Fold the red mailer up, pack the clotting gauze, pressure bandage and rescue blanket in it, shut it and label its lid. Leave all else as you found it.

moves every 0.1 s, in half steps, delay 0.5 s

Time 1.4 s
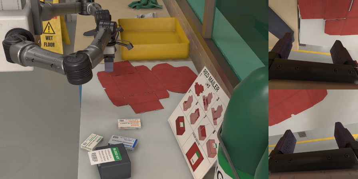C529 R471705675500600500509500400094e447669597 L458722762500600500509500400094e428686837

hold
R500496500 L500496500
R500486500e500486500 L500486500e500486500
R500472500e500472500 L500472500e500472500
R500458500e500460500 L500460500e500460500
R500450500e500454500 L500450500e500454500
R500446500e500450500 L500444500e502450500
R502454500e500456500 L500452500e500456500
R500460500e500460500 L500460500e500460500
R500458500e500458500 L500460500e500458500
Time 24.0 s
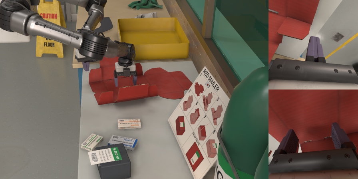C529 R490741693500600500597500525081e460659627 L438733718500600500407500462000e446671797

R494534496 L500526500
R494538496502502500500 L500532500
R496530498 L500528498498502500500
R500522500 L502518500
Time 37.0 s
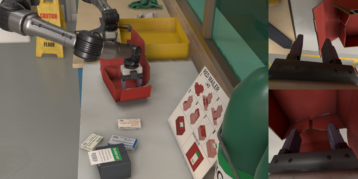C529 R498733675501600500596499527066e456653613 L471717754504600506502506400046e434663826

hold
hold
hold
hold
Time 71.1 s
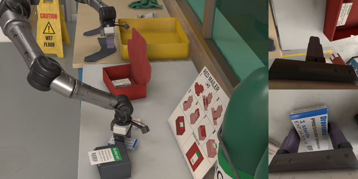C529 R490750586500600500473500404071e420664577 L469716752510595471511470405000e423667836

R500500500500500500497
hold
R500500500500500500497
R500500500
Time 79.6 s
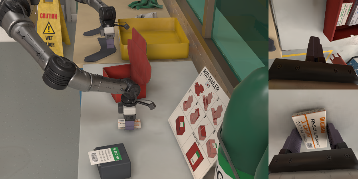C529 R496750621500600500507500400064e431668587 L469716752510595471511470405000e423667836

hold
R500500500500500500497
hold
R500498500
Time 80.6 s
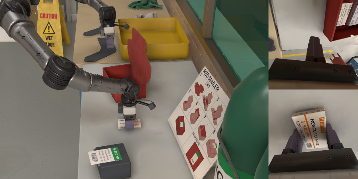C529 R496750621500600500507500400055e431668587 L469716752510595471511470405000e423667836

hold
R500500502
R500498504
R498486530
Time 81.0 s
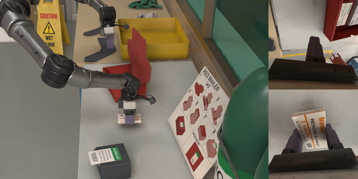C529 R496741621501600500507500400055e429664584 L469716752510595471511470405000e423667836

R497472564
R497464592500498500500
R495466600500496500500e536496530
R495464602500492500500
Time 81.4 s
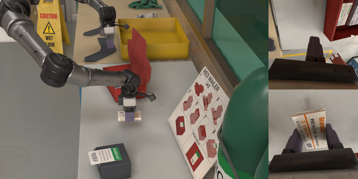C529 R496740622500600500507500400055e430664584 L469716752510595471511470405000e423667836

R493462600500492500500
R493458600500488500500
R491460600500484500500
R493470602500480500500
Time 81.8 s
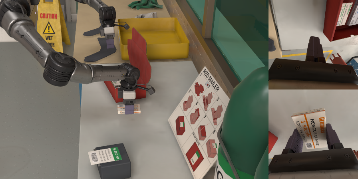C529 R495734635500600500508500400055e434664588 L469716752510595471511470405000e423667836

R493486604500480500500e545504562
R494502608500484500500e544510570
R496516606500486500500e542516576
R497530602500488502500e536524580
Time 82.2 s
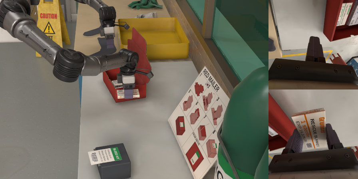C529 R494726656501600500515500401055e442663596 L469716752510595471511470405000e423667836

R497542590500490502500
R497562558
R499580522
R498574498
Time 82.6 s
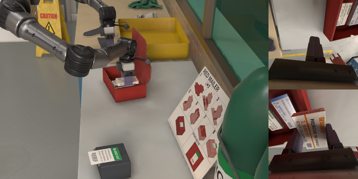C529 R492724677501600500527500404055e451665610 L469716752510595471511470405000e423667836

R500554496500500498508
R502526500
hold
hold
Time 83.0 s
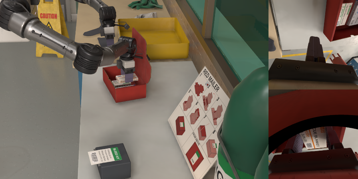C529 R492735693500600500533500406055e454673622 L469716752510595471511470405000e423667836

hold
hold
hold
R500462500500500500506 L520492505494502496500
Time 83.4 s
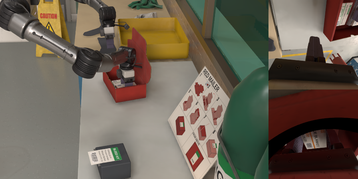C529 R492744692500600500533500406061e453676624 L469716752510595471511470405000e423667836

R500426496502500500460e509460478 L540486510486506491500
R507402486504498500460 L561478517481510487500
R510408470506496502460 L571474520479514485500
R517432443512492505500 L573472520479514485500
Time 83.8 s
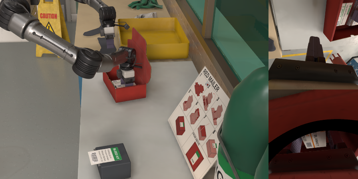C529 R492744692500600500533500406063e453676624 L469716752510595471511470405000e423667836

R526458415518488505460 L571472520479514485500
R531476397522486505460 L561476515481510487500
R531478397522484505460 L545482512485508489500
R535480402522484505467 L524490507
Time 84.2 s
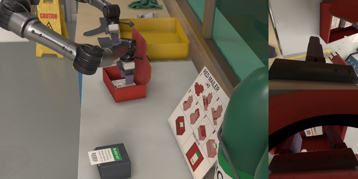C529 R493727689500600502534502406060e454668618 L480712755515590460502459409000e422666837

R541476408524484505500e472486456
R554472427528482503500e489486479 L502500500
R567468453532482504500
R579466488534482504500
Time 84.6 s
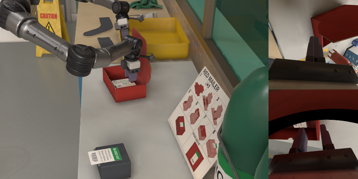C529 R498720671496599516542516411024e447664603 L492708759519583447491447415000e422667837

R583466512534482504500
R585466528532482502500
R577470530528484501500
R547482522518490501500
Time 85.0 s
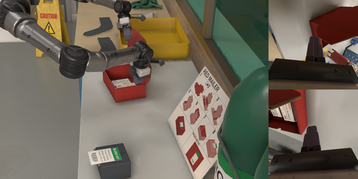C529 R509715655489594533552534421000e444662598 L493707759519582446490447416000e422667837

R517494511
hold
hold
R493502528498500498500 L509500472
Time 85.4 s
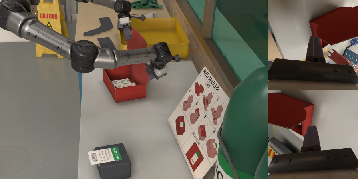C529 R526708659482583552559552438000e455662615 L493707759519582446490447416000e422667837

R485502551 L519500449e534500468
R478502541 L507500450
R478500509 L489500477
R474500495 L476500493
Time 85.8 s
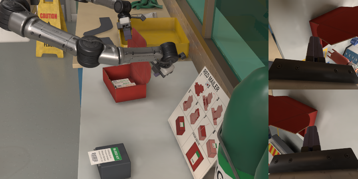C529 R528707660481582555560554441000e457661619 L493707759519582446490447416000e422667837

R474500495e486498469 L474500493
R476498493 L477500489
R474498495 L477500485
R466500498 L473502481
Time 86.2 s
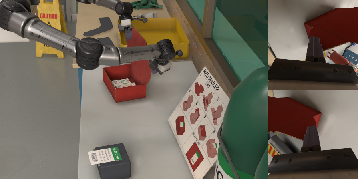C529 R524707667482582554561552440000e455663617 L494707751519582446490447416000e426667833

R460502502 L469502474
R453502512 L468502462
R447504521 L468502452
R448504531 L475504447
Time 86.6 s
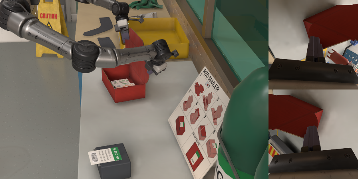C529 R519707665482582554561552440000e452663610 L489707749519582446490447416000e425667834

R454504528 L481506449
R464504530 L491506449
R472506531 L498508456
R480506531 L506506462
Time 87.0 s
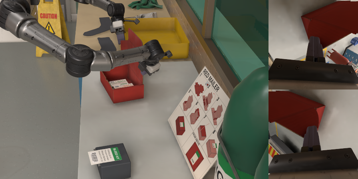C529 R510707666482582554561552440000e447664603 L483707743519582446490447416000e425668834

R485506525 L506504470
R500502500e502494500 L502500500
R520500471 L498498534
R546492454 L509492565
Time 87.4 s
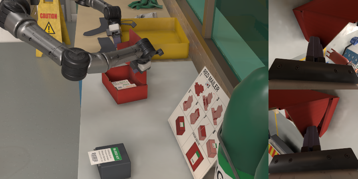C529 R503708672482582554561553440000e444666600 L480708734519582446490447416000e428671828

R560490455500502502500 L518490575e472478543
R552490471498510506500 L521492557498492506500e482480529
R531498488495518512500 L514498531495482512500
R514502495493524516500 L509502511493474518500
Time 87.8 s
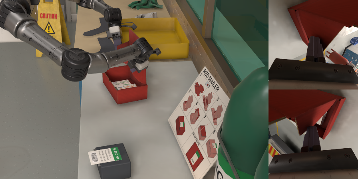C529 R502709672482582554561553440000e444666600 L481709734519582446490447416000e429671828

R512502495493528518500 L507502510493472520500
R516500497493528518500 L509500513495472518500
R516500497493528520500 L511500513495472518500
R516500499493528520500 L512502509493472518500
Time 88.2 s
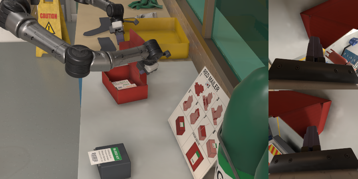C529 R512707666481582554555555436000e448664604 L484707745519582446497445416000e424668834

R514502505495528518500 L514502505493472518500
R513502523495522514500 L524502491495478516500
R512500537495516510500 L533500480497486510500
R510498531 L525498481498492504500
